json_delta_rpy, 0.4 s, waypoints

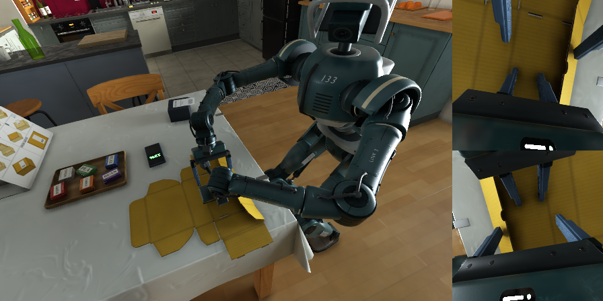R 529 49 807, 3 37 -93, 100 0 3, 110. L 544 110 778, 0 -48 -88, -100 2 -1, 40. Base. Camera 625 580 1392, -21 -73 -66, -93 35 -9

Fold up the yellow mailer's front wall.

{"right": {"position": {"x": 11.5, "y": -0.7, "z": -20.7}, "rotation": {"roll": -0.3, "pitch": -1.3, "yaw": -0.4}}, "left": {"position": {"x": -3.6, "y": -0.3, "z": -18.0}, "rotation": {"roll": 0.8, "pitch": 0.8, "yaw": -0.4}, "grip": 0.37}, "base": {"forward": -0.1, "left": -0.1, "turn_left": 0.0}}
